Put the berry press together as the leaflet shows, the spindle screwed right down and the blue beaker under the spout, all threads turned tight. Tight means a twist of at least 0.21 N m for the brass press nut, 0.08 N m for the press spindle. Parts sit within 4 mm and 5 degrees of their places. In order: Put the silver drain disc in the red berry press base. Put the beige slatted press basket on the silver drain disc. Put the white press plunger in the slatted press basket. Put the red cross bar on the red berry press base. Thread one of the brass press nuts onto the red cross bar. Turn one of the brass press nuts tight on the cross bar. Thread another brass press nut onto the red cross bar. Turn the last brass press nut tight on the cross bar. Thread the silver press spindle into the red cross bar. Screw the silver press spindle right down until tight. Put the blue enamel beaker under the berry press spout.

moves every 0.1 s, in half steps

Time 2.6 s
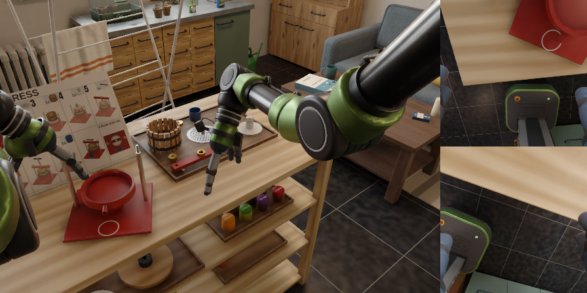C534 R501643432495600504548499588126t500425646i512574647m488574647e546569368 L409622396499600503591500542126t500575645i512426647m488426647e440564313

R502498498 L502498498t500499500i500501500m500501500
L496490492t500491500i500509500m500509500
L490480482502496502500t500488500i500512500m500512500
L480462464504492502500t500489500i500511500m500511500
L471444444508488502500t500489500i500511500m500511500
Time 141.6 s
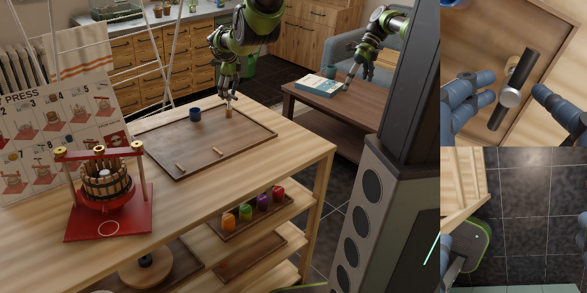C534 R630641565497600505577499564126t500425646i512574647m488574647e647567489 L509654566497600495555506583036t500527645i512474647m488474647e523562477

L500508498
hold
hold
hold
hold
Lt500496500i500505500m500504500
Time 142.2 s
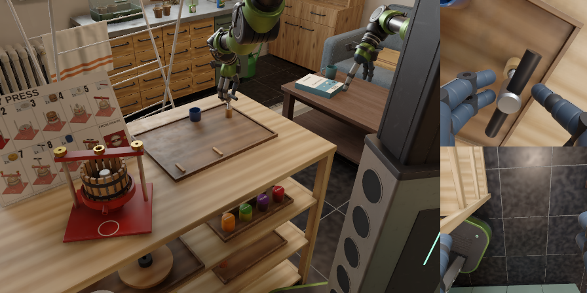C534 R630641565497600505577499564126t500425646i512574647m488574647e647567489 L509655566497600495555506583036t500527645i512474647m488474647e523561478

Lt500495500i500506500m500505500
Lt500495500m500505500
Lt500495500i500506500m500505500
Lt500495500i500506500m500505500
Lt500495500i500506500m500505500
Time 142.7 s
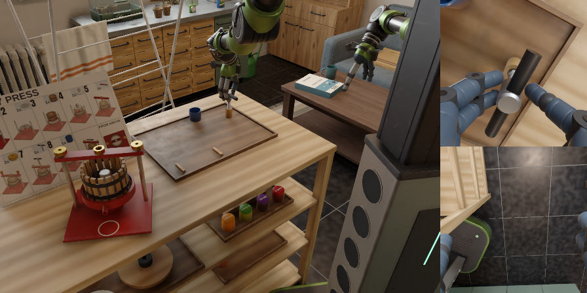C534 R630641565497600505577499564126t500425646i512574647m488574647e647567489 L509655566497600495555506583021t500519645i512482647m488481647e523562478

Lt500495500i500506500m500505500
Lt500495500i500506500m500505500
Lt500499500i500506500m500505500
Lt500497499i500503499m500503499
Lt500490496i500507497m500507497
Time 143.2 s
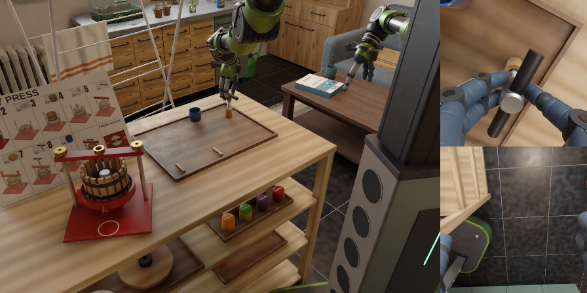C534 R630641565497600505577499564126t500425646i512574647m488574647e647567489 L509655566497600495555506583014t500517646i512487647m488485647e523562478

Lt500483493i500511495m500511495
L502496498t500482492i500512495m500513495
L502486498i500512494m500514494
L500474498i500513495
L500454498
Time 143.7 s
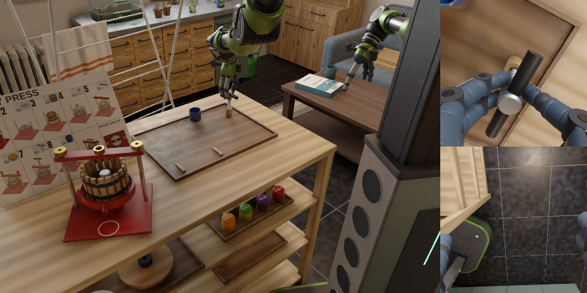C534 R630641565497600505577499564126t500425646i512574647m488574647e647567489 L509654566497600495555506583011t500515645i512488646m488485647e523562477

L500436496t500487494i500510496m500512495
L498412492508498500500t500488495i500509496m500511496
L492394480516494502500t500486495i500510496m500512496
L472386452526486504500t500485494i500511495m500514495
L451386420536478506500t500484493i500512495m500515494
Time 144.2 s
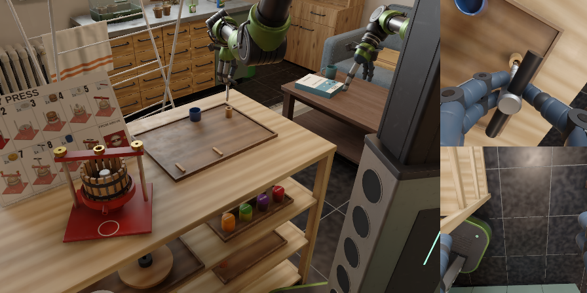C534 R630641565497600505577499564126t500425646i512574647m488574647e647567489 L507636563495600505551498586011t500515645i512488646m488485647e526570465

L431396389540470506500
L417408369540464506500
L407422357536458506500
L403434351532452504500
L401444347528448504500
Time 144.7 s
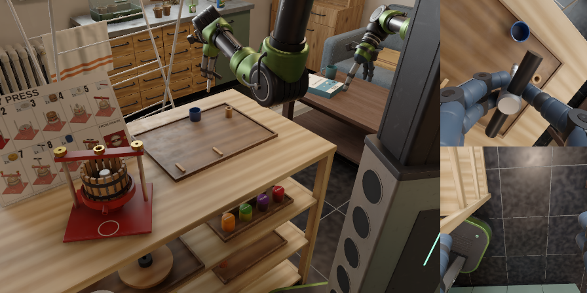C534 R630641565497600505577499564126t500425646i512574647m488574647e647567489 L490619537487595527528477593011t500515645i512488646m488485647e533581433

L399450347524444502500
L397454345518442502500
L397458345512438500500
L395464345508436498500
L395466345504434496500
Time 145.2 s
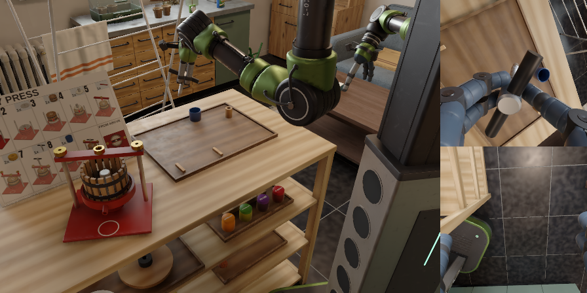C534 R630641565497600505577499564126t500425646i512574647m488574647e647566489 L470610507476592531490466594011t500514645i512488646m488485647e545581415

L395470345500432492500
L393470345496430488500
L391472345492430484500
L391472345490430480500
L389474345488430476500
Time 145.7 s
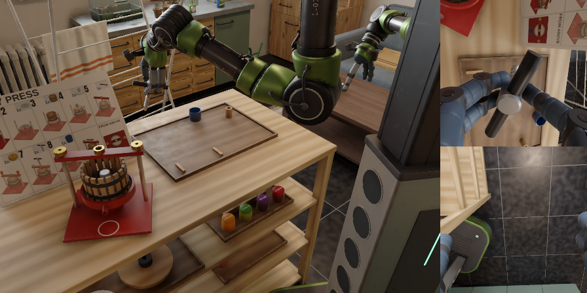C534 R630641565497600505577499564126t500425646i512574647m488574647e647566489 L451605480474595518450471582011t500514645i512488646m488485647e548581417

L389476345486432470500
L389478347486434466500
L393480351486440464500
L405482367488448466500
L419486385488456468500
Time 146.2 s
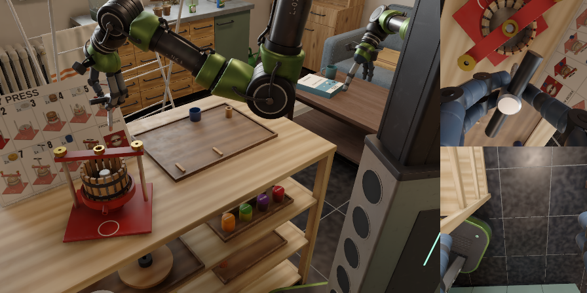C534 R630641565497600505577499564126t500425646i512574647m488574647e647566489 L431602451492600502417492555011t500514645i512488646m488485647e528581424

L439492413490468472500
L457496438494478478500
L476498462496488486500
hold
L498496490
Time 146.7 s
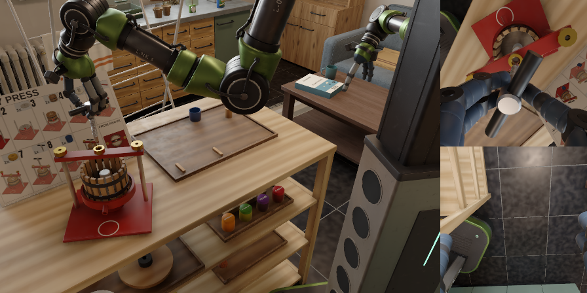C534 R630641565497600505577499564126t500425646i512574647m488574647e647566489 L422601438506600498409506541011t500515645i512488646m488485647e514579424

hold
hold
hold
L500514498
L500528500500500498500
L500534500
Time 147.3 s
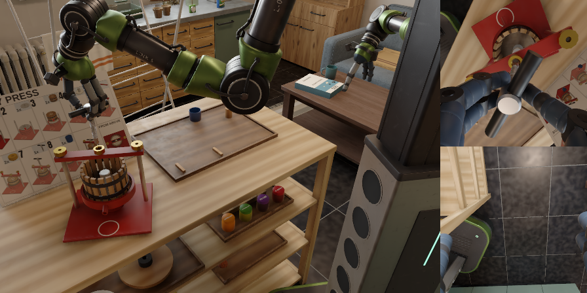C534 R630641565497600505577499564126t500425646i512574647m488574647e647566489 L422603438506600498409507541011t500515645i512488646m488485647e514579424

L502530500
L502526498502500500500
L504522498
L504518498
L502514498
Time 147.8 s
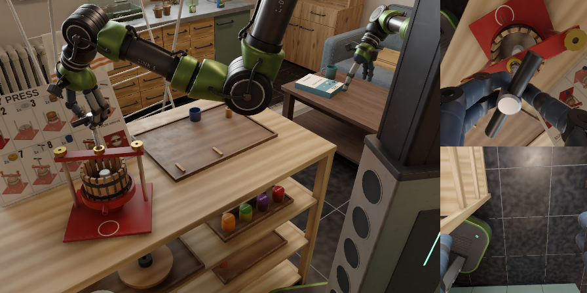C534 R630641565497600505577499564126t500425646i512574647m488574647e647566489 L422609439507600498409507541011t500515645i512488646m488485647e516579424

L502510498
L502506498500504500500
L502502500500532500500
L502504502500564500500t500486494m500516493
L502504502500590500500
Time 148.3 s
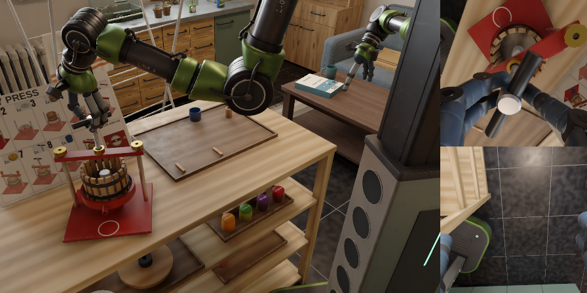C534 R630641565497600505577499564126t500425646i512574647m488574647e647566489 L422610439507600497415508553011t500514645i512488646m488485647e515579424

L502504502500604500500
L502504502502608500500
L502504502502610500500
L504504502502610500500
L504504502502606500500
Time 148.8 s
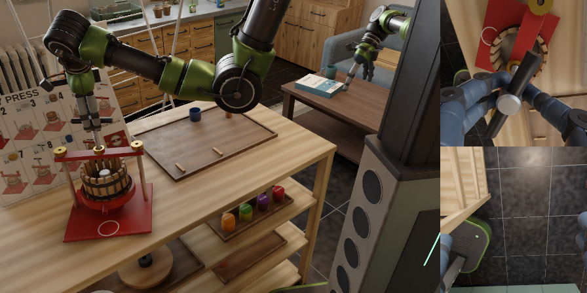C534 R630641565497600505577499564126t500425646i512574647m488574647e647566489 L422611439503600493471508595011t500514644i512488646m488485646e509577423

L504502502502578500500
hold
L502502500
hold
hold
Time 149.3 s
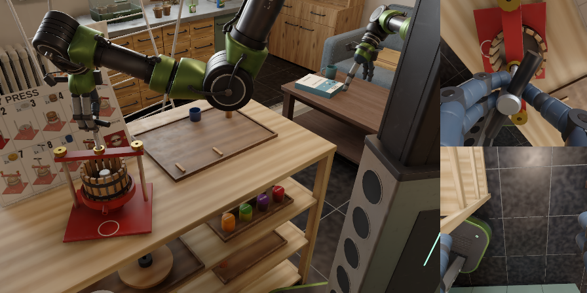C534 R630641565497600505577499564126t500425646i512574647m488574647e647566489 L423611439501600493504507600011t500514644i512488646m488485646e505576423

hold
Lt500489496i500509496m500512495
Lt500496499i500503499m500504499
Lt500501500i500499500m500499500
Lt500502500i500498500m500498500
L502502498500498498500t500504500i500497500m500497500
L502500498500496500500t500504500i500496500m500497500
L510494492498492508500t500513501i500485500m500488500
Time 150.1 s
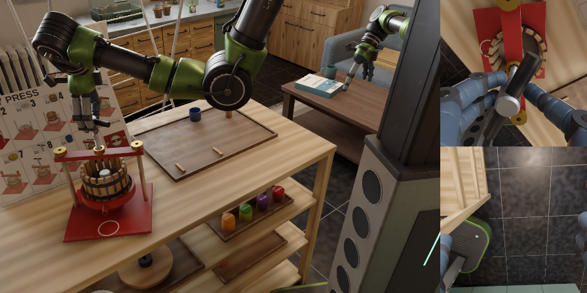C534 R630641565497600505577499564126t500425646i512574647m488574647e647566489 L423611439501600493503507600020t500519645i512484647m488480647e505576423

L518488486498488516500t500520500i500475499m500479499
L528482480496484524500t500526501i500472500m500475500
L534480476496478530500t500529500i500472500m500473500
L538478472494476532500t500520500i500481500
L540478470494476532500
